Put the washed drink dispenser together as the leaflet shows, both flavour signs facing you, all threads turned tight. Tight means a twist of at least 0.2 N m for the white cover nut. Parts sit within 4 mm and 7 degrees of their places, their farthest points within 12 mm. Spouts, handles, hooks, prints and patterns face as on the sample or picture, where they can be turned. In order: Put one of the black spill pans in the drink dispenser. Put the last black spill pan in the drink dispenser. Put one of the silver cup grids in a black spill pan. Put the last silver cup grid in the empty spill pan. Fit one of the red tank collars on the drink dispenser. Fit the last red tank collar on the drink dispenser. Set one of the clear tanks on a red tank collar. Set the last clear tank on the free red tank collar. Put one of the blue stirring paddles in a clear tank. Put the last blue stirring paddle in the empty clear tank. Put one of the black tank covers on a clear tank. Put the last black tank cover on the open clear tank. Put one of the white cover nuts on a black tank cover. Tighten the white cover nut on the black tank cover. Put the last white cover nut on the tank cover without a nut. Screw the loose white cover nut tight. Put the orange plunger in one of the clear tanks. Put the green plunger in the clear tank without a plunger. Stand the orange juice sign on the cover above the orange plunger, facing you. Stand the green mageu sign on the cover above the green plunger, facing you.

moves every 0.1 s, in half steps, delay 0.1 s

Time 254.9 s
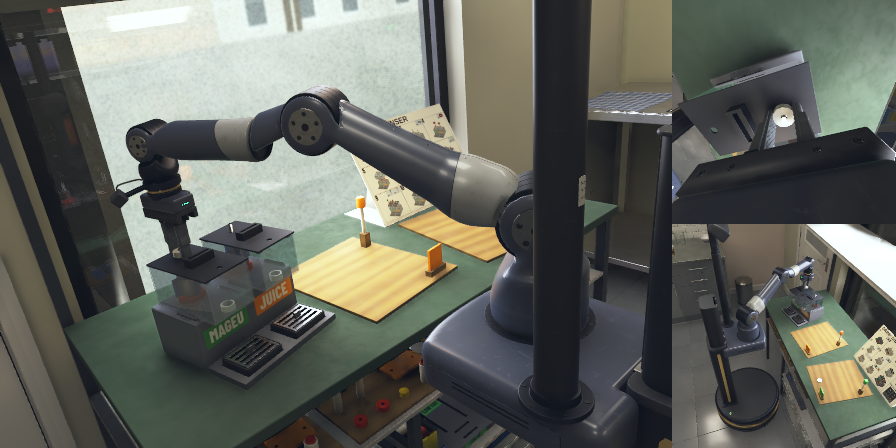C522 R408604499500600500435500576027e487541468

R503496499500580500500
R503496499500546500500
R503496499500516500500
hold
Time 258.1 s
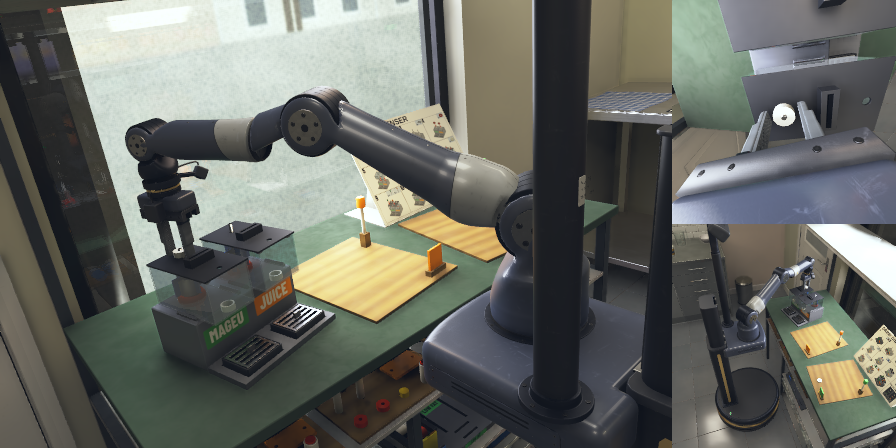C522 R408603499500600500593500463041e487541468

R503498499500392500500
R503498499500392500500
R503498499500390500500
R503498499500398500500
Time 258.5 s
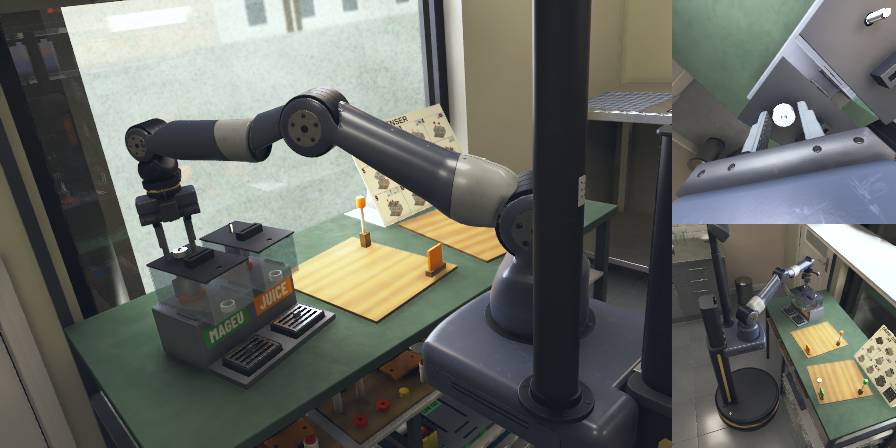C522 R408603499500600500586500551041e487541468

R503498499500410500500
R503498499500436500500
R503496499500470500500
hold
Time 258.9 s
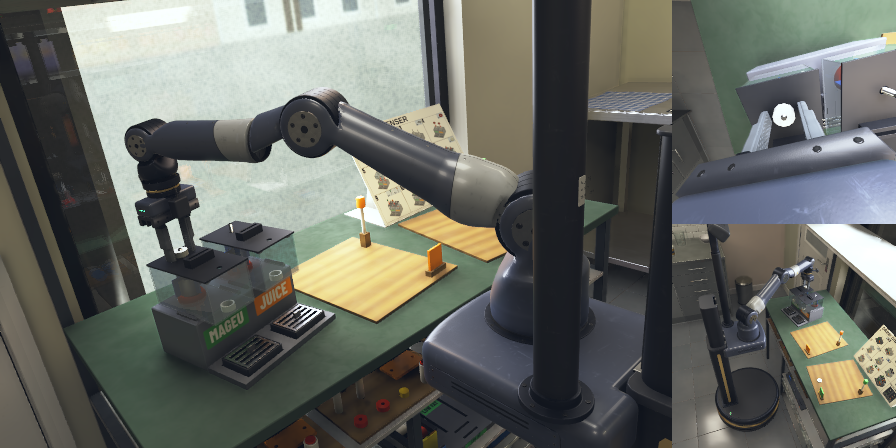C522 R408603499501600500554499584041e487542468

hold
R503498499499500502492
hold
R504498501500500500492
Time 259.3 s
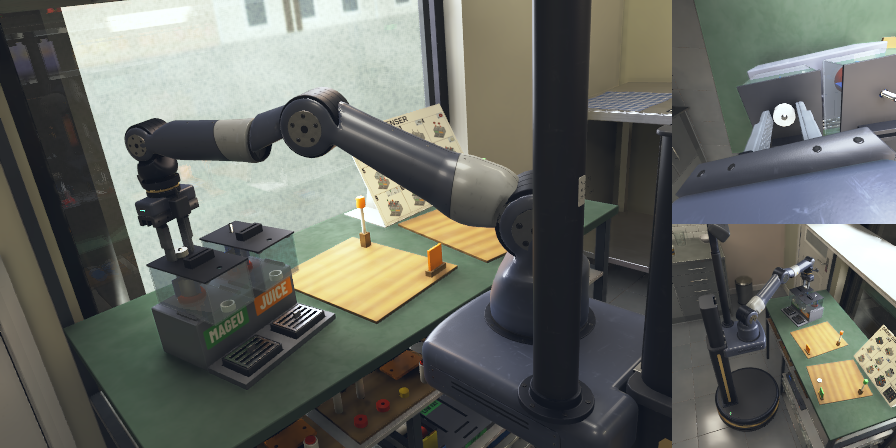C522 R408603499500600500553500585033e487541469

R504498501500500500492
R503498499500500500492
hold
hold
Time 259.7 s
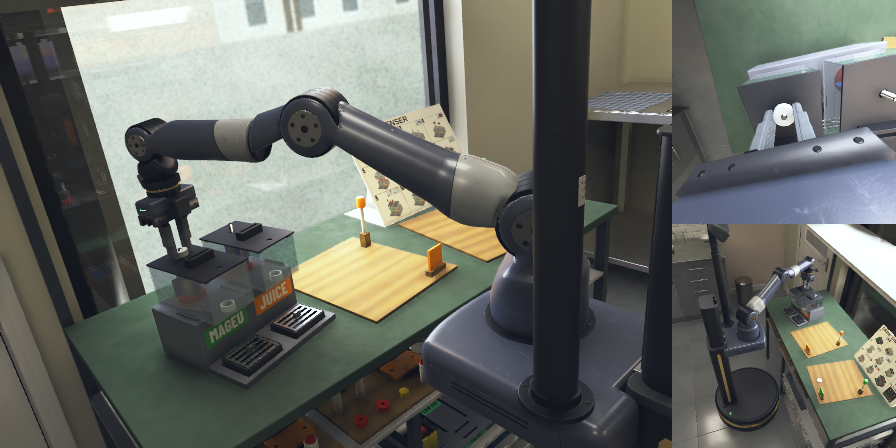C522 R408603499500600500553500585027e487542469

R503498499502500501492
R503498499502518501500
R503498499500550500500
R503498499502580501500
R503498499502598501500
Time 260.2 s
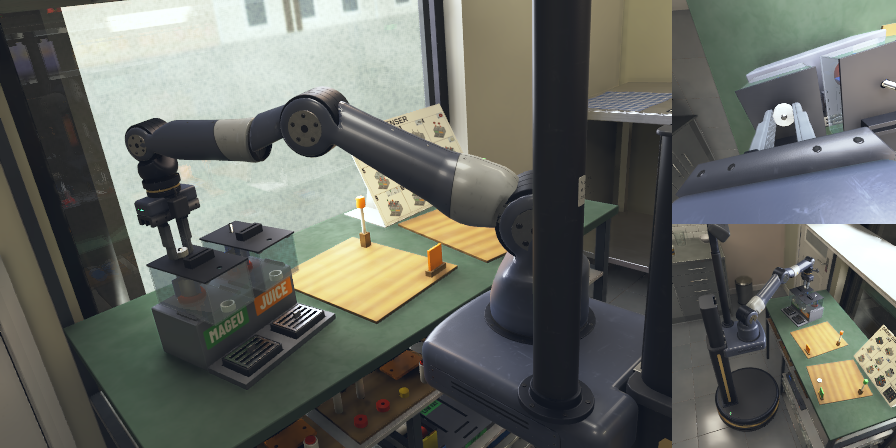C522 R408603499500600500566500575027e487542468

R503498499500606500500
R503498499502610501500
R504498501502610501500
R503498499502612501500
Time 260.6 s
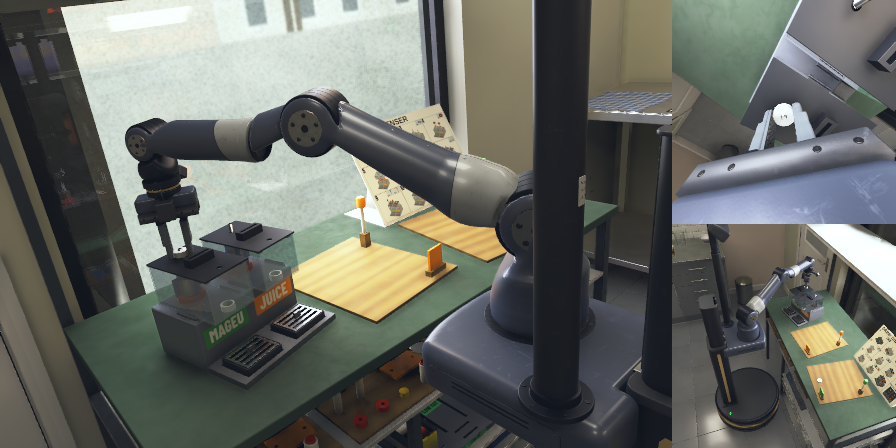C522 R408603499500600500600500497027e487541468

R503498499502612501500
R503498499502612501500
R503498499502612501500
R504498501502610501500
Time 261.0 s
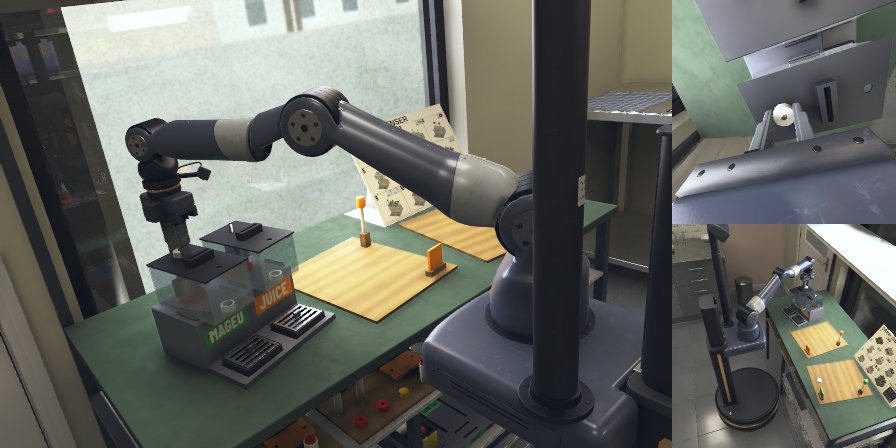C522 R408603499500600500565500424027e487541469

R504498501502610501500
R504498501501610498500
R503498499501604498500
R503498499501594498500
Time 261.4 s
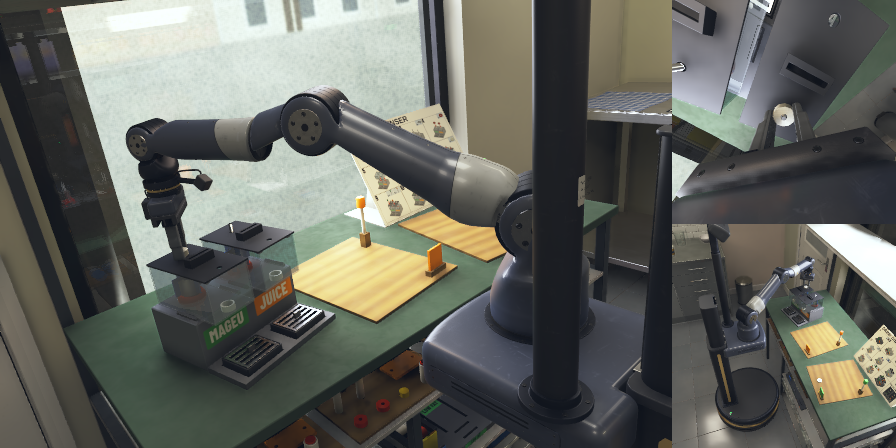C522 R408603499500600500489500401027e487541469

R503498499502566501500
R503498499502532501500
hold
hold
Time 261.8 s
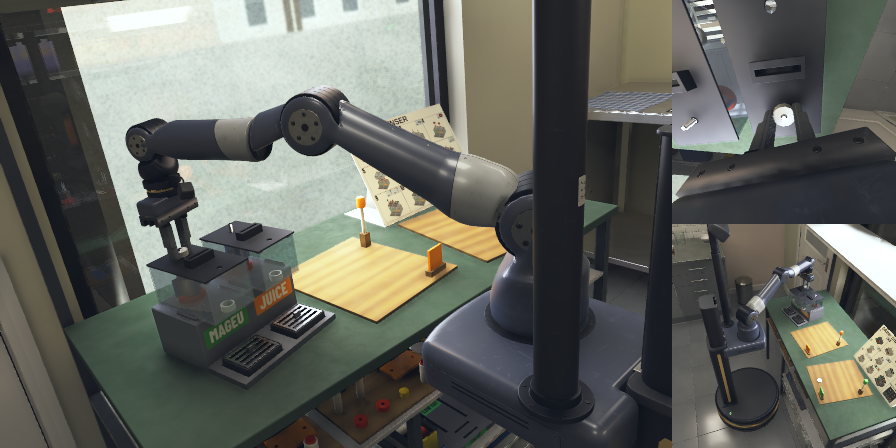C522 R408603499500600500454500411027e487541468

R504498501500504500514
hold
hold
hold
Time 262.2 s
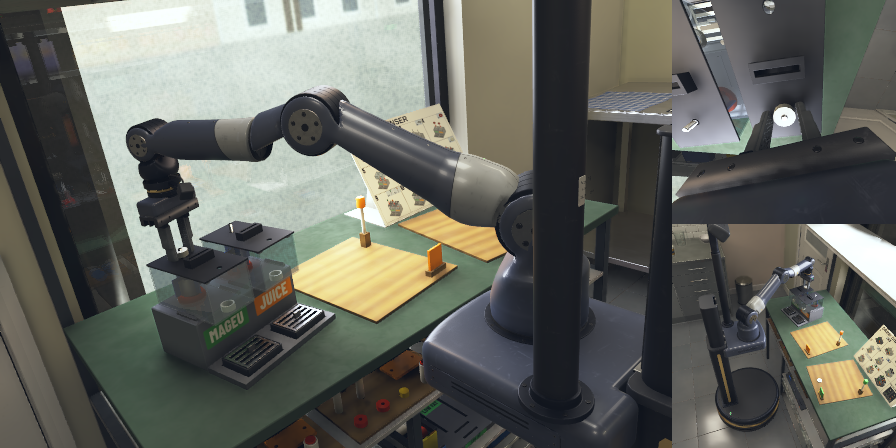C522 R408604499500600500452500412041e487541469

R503494499
R503480499
R504460501
R517438504500498500500
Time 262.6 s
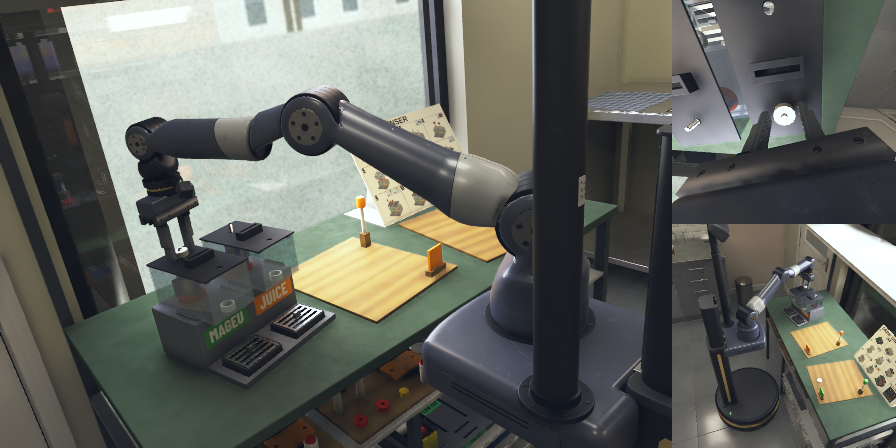C522 R408601499500600500452500412041e487540468

R531426512500496500503
R560436526500492500500
R584460536500490500500
R598482541500488500500
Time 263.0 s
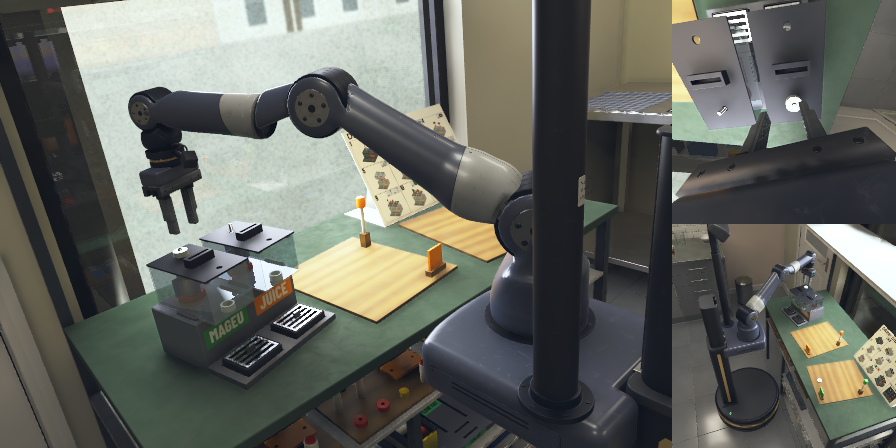C522 R417588503500600500456500410044e497526469

R602500543500488500500
R602512543500488500500
R602518543501488498500
R600522542501488498500
